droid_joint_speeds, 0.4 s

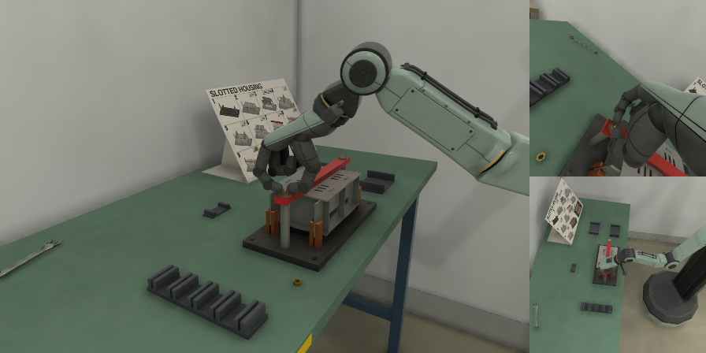R joints 11 24 99 -10 -85 13, 703 -135 126, 3 -2 -100, 89 -45 4, 0, tips 23 42 129, 30 67 131, 9 53 81, -13 50 72. Torso joints 657. Base. Camera 677 523 390, 9 -94 -33, -100 -9 -2

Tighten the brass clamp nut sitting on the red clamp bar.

[-0.10, 0.02, -0.04, -0.30, -0.08, 0.42, 1.00, 0.004, 0.008, -0.005, 0.001, -0.003, -0.003, 0.000, 0.000, -0.003, 0.000, 0.000, -0.004, 0.000, 0.000, 0.000, 0.000]
